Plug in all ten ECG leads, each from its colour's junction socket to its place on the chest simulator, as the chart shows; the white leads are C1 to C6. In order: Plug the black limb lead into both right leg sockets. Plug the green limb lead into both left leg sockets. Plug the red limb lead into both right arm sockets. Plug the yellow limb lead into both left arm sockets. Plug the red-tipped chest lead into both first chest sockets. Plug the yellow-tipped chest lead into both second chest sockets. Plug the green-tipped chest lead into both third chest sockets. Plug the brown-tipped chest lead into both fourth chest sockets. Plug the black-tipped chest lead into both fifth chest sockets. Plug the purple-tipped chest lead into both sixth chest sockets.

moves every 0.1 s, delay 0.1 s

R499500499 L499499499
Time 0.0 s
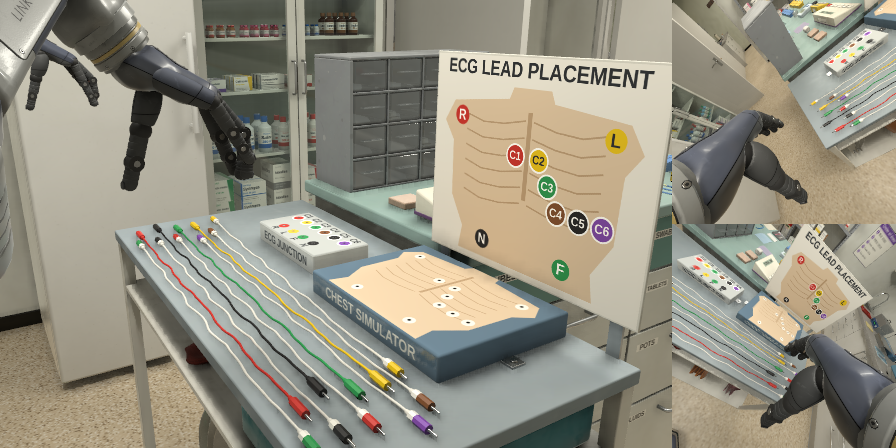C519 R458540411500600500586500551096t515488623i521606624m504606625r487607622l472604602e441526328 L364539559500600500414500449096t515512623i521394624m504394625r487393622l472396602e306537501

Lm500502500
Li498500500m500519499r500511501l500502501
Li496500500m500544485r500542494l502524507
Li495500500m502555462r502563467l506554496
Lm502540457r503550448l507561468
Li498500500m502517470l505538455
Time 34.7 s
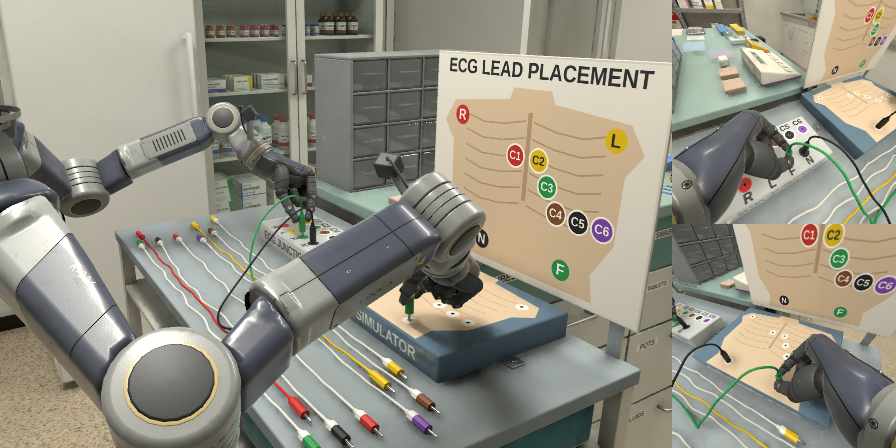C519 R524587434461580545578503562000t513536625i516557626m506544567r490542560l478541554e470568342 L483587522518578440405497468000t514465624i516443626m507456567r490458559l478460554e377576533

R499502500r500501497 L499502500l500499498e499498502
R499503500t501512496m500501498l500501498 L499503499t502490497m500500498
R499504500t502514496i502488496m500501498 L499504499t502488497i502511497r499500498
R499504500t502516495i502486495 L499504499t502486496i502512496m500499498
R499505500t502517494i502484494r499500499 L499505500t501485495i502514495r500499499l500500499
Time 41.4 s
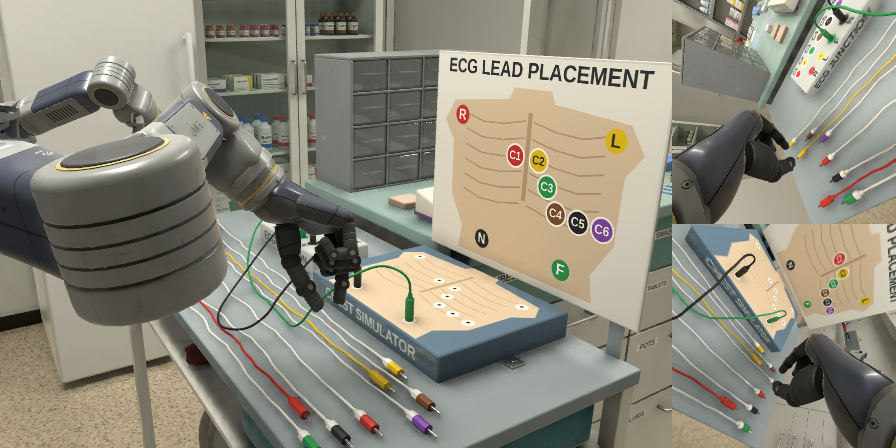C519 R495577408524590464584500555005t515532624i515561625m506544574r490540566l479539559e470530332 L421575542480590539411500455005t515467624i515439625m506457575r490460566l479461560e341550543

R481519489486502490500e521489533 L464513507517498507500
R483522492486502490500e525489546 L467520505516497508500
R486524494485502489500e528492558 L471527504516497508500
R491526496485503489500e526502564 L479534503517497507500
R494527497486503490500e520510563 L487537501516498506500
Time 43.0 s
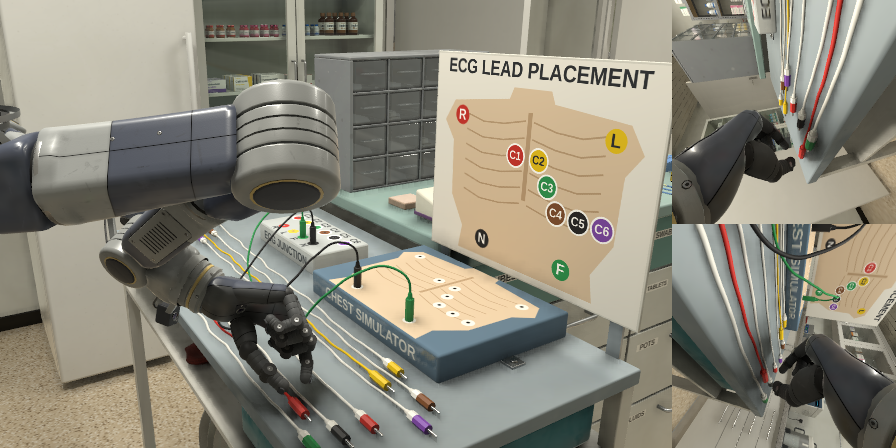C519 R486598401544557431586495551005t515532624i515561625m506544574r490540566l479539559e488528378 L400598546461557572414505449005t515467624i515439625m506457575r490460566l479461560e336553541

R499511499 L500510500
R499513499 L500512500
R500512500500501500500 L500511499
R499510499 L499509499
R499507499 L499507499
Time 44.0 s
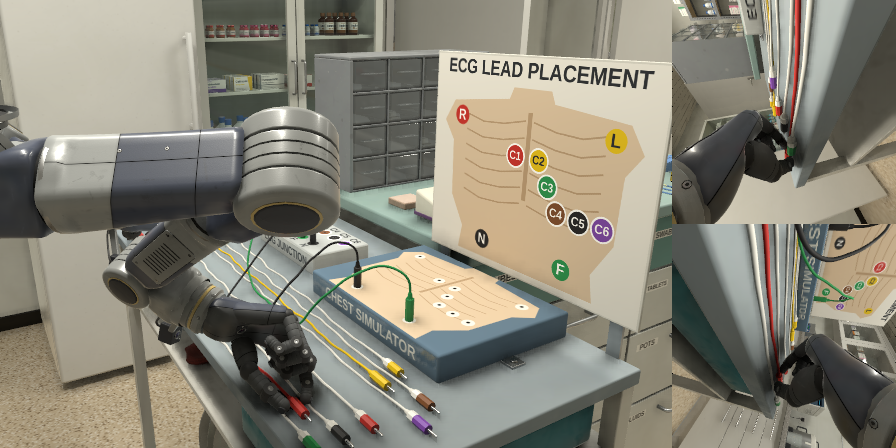C519 R486605401544557430587495550005t513533624i515562625m506544574r490540566l479539559e488534380 L400605546461557572414505449004t513467624i515439625m506457575r490460566l479461560e337556540

Rt502504500i501495500 Lt502496500i500503500
Rt502505500
Rt502506500i501494500 Li501504500
Rt502505500i501493500 Lt502495500i501505500
Rt502501499i501492499 Lt502499500i500501500
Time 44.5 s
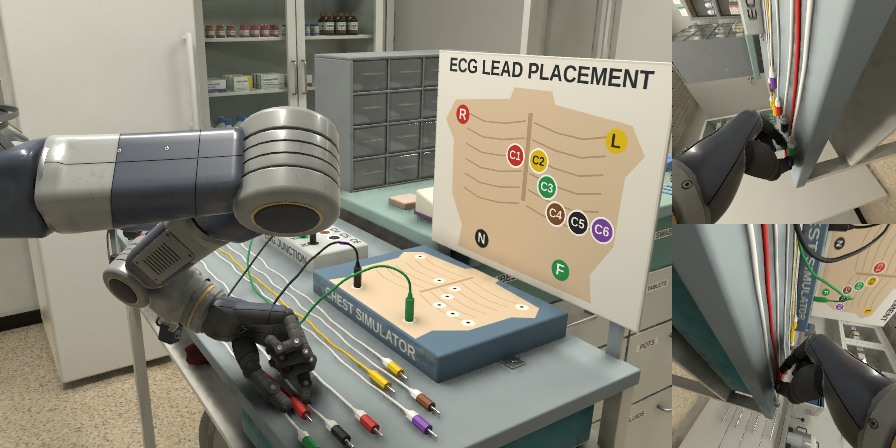C519 R486604402544557431587494550001t513536625i515560626m506544574r490540566l479539559e488534380 L400605546461557572414505449002t513465624i516440626m506457575r490460566l479461560e337556540

Rt502506498i501491497m500500499 Lt502495498i501505498m500500498r500500499l500500499
Rt502512497i502487496m500500497r500501498l500501498 Lt502491497i501509496m500500497r500500497l501500497
Rt503514497i503485495r500500497l501500497 Li502510497m500500497
Rm500500497r500500497l501501497 Lt502491497i502510497m500500497r500500497l501500497
Rt503512496m500500497r500500497l501501497 Lm500500497r500500497l501500497
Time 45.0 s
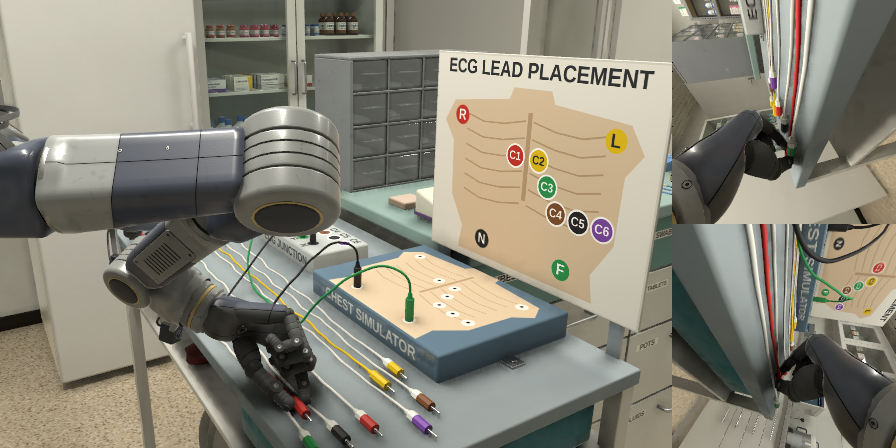C519 R486604402544557431586494550000t513538625i516559627m506544572r490541564l479539558e488534380 L400605546461557572414505449000t514463624i516441625m507456572r490460563l479461557e336556540

Rt503512496m500500497r500500497 Lm500500497
Rm500500497r500500497l500500498 Lm500500497r500500497l500500498
Rm500500497r500500497l500500498
R499499499 L500497499499499500500m500500497r500499497l500500498
R498490501501500502500m500500497r500501497l500501498e499489498 L501489497498500499500
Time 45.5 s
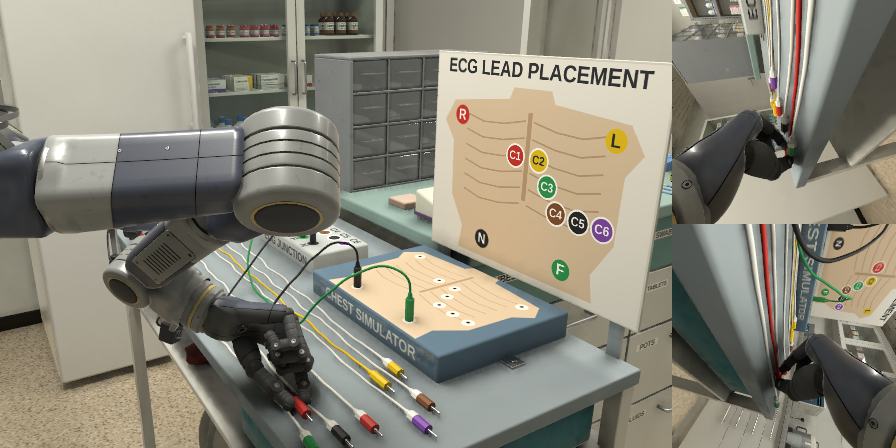C519 R486604402544557431586494550000t513538625i516559627m506544568r490540560l479540554e488534380 L400605546461557572414506449000t514463624i516441625m507456568r490460559l479461554e336556540

R497479506504500503500e498476497 L504478495495500498500t501495499i500507498m500500497l500499498
R498468516509500505500m500500497l500501498e494456496 L508469492490500495500t501497500i500504499m500499498r499498499l500499500
R499463526513500508500e489446491 L513465489486501492500m500499500r499499501l500499501
R498463534515499509500m500501498r499501499e490463482 L518466487484502492500m500500502
R499464538516499509500e496495475 L521467486484502492500r500500502l500500501
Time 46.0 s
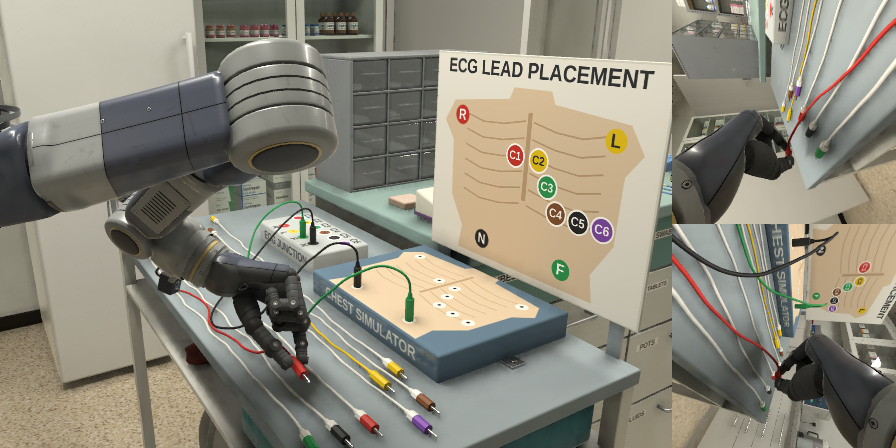C519 R486592409539569438587495549000t514538625i517558627m507544564r490541557l478541551e486517377 L404593543466570563414504448001t514464625i516442625m507455565r490458557l479460553e334554540

R502465538516500510500e501514475 L522467486484501492500
R505466537517500510500e500513483 L524469487484501492500
R509469539517500509500e500506491 L526471489483502491500e519495506
R513473541516500509500e501506497 L527473491483502491500e516488506
R519478541516500509500e502509500 L530476494484501491500t500495498m500500501l501500501e519491506
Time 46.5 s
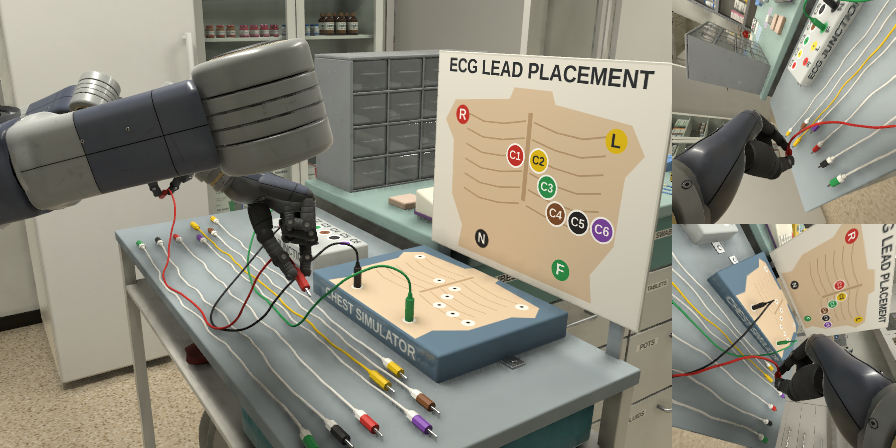C519 R487574432524590464587496549000t514538625i517558627m507545563r490542556l478542551e485518367 L418577535480590538413501450001t514464625i516441625m507456566r490458559l478460554e342554542

R524484540517500509500e503514501 L534481497484501491500e521500504
R530490539517500509500e504518502 L536485500483501492500e520506503
R534494537517499509500e504521504 L537489503483501492500
R535498536517499509500e504523506 L537493506484501491500
R536500536517500509500e504523510 L537496508484502491500i501505498
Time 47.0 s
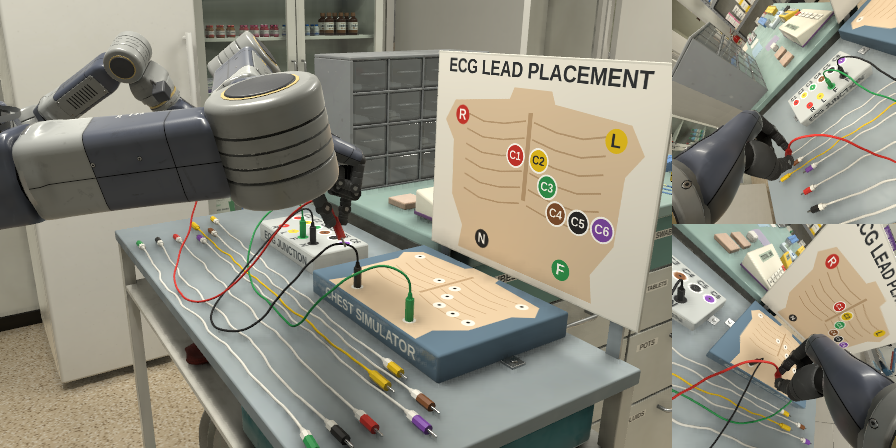C519 R501566456506600493588498548000t514538625i517558627m507545563r490542556l478542551e486525369 L438567533495600507412499452000t514464624i516441626m507456567r490458560l479460554e353553545

R536500535516500509500e504523513 L537497510484501491500t501494498i501506498e522516496
R536500535516500508500e503523517 L538499510484501491500t501493498i501507498m500500499r500500499l500499499e525518494
R537501536517500508500e502521520 L538500509484501491500t501492498i501507498m500500498r500500498l500499498
R536503536517500509500 L537503509485501491500t501491497i501509497m500500497r500499497
R535507535517500509500 L535509509485501491500t501490497m500500497l500499498
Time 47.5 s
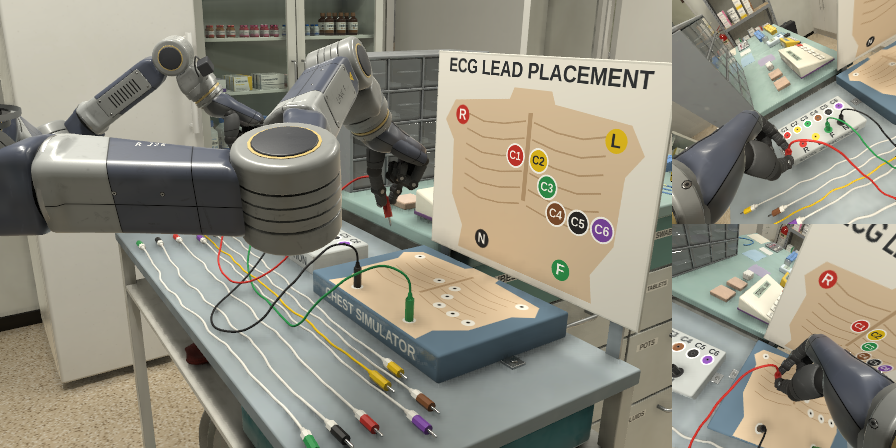C519 R520566477488596524588499548000t514538625i517558627m507545563r490542556l478542551e488537377 L460566537511596475411499455000t514464624i516442625m507456566r490458559l478459553e366560543

R531517530516500508500 L528518507484501491500m500499498r500499498
R522532520515501508500 L515530503485501492500
R512540511512501506500e494532506 L504535500488501493500t501492498i501507498m500500499
R505536504507500503500 L498530498494500496500t501493498i501506498
R500524500 L497521497t501494498i501505498
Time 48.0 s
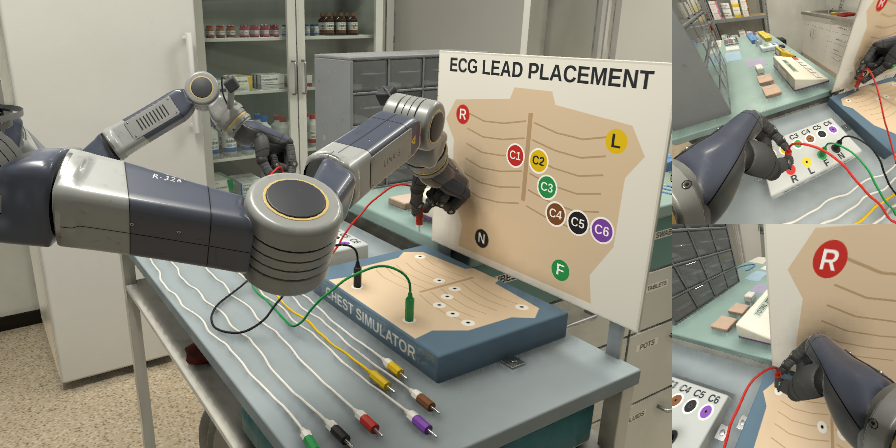C519 R535577492473583549588500548000t514538625i517558627m507545563r490542556l478542551e487551387 L473578540523583449410499457000t514464624i516442625m507455563r490457556l478458551e371573536

R498511499 L498510498t501495499m500500501r500500501
Lt501497499i500504499m500500502r500501502l501501502
L499499499500500500500m499501503
L499499499t501496499m499501503r500501502l501501502
Li501504499
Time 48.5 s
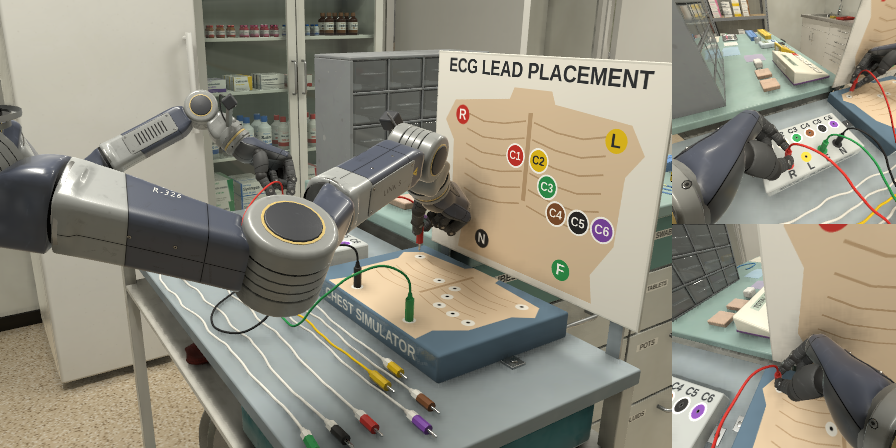C519 R535584493473582551588500548000t514538625i517558627m507545563r490542556l478542551e486555387 L473583539525582448410500457001t514464624i516441625m507456565r490458558l479459553e369577534

hold
hold
hold
hold
hold
R500502498 L499503499497500499500
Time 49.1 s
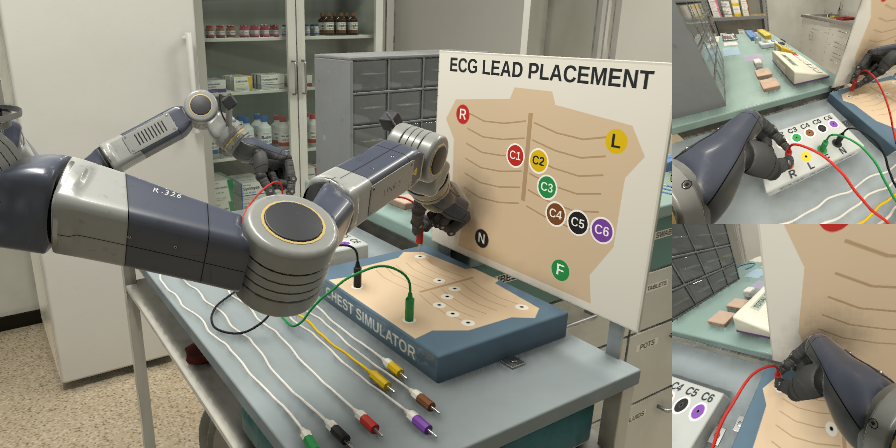C519 R535584493473582550588500548000t514538625i517558627m507545563r490542556l478542551e486555387 L473583539525582448410500457000t514464624i516441625m506456567r490458559l479460554e369577534

R501504497 L500506499494500498500e499503498
R500505497 L500506500495500499500
R499504498 L499504500
R499504499 L499503499
R499504499 L499503498
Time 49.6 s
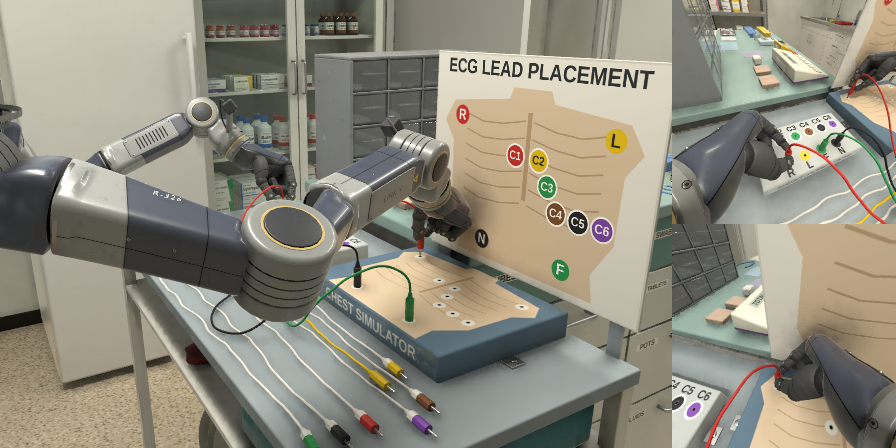C519 R535586492473582550588500548000t514538625i517558627m507545563r490542556l478542551e485557387 L473586539526578443410498457000t514464624i516441625m506456567r490458559l479460554e368578533

R499503499 L499503498
L499502499
hold
hold
L500500499t501495498i500505498m500500501r500500501l500500501
